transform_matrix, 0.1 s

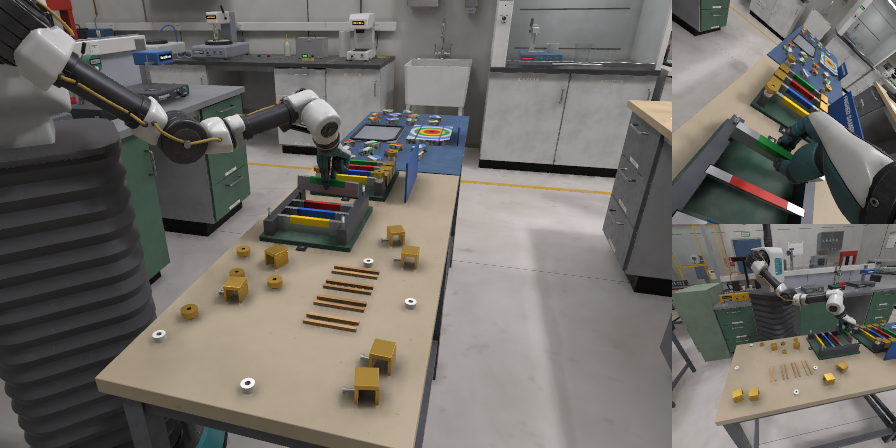R 628 -109 940, -3 5 -100, 72 69 1, 5, tips 15 35 124, 23 55 126, 7 55 125, -10 43 56, -22 42 51. Base. Camera 90 -1168 1381, 42 80 -43, 88 -47 -1
matrix: -0.694 0.719 -0.031 0.628 0.718 0.695 0.048 -0.109 0.056 0.011 -0.998 0.940; gripper: 0.005; thumb: 0.015 0.035 0.124; index: 0.023 0.055 0.126; middle: 0.007 0.055 0.125; ring: -0.010 0.043 0.056; little: -0.022 0.042 0.051
base: 0.000 0.000 0.000

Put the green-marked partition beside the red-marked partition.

matrix: -0.695 0.719 -0.024 0.628 0.717 0.695 0.049 -0.109 0.051 0.017 -0.999 0.937; gripper: 0.000; thumb: 0.017 0.054 0.117; index: 0.021 0.044 0.122; middle: 0.006 0.046 0.121
